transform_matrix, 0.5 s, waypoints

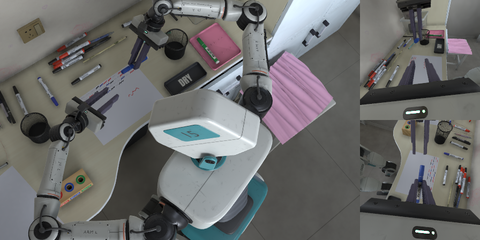R 482 -178 926, 2 56 -83, 100 -9 -3, 14. L 478 -37 910, 4 -87 -50, -100 -5 1, 34. Base. Camera 15 337 2335, 14 -30 -94, -80 -60 7
right matrix: 0.095 0.995 0.024 0.482 0.826 -0.092 0.556 -0.178 0.555 -0.033 -0.831 0.926; gripper: 0.014
left matrix: 0.032 -0.999 0.038 0.478 -0.498 -0.049 -0.866 -0.037 0.867 0.008 -0.499 0.910; gripper: 0.034
base: 0.000 0.000 0.000

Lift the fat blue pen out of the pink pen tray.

right matrix: -0.036 0.999 -0.020 0.487 0.818 0.041 0.574 -0.161 0.574 0.004 -0.819 0.871; gripper: 0.000
left matrix: 0.015 -0.999 0.037 0.483 -0.423 -0.040 -0.905 -0.076 0.906 -0.002 -0.423 0.900
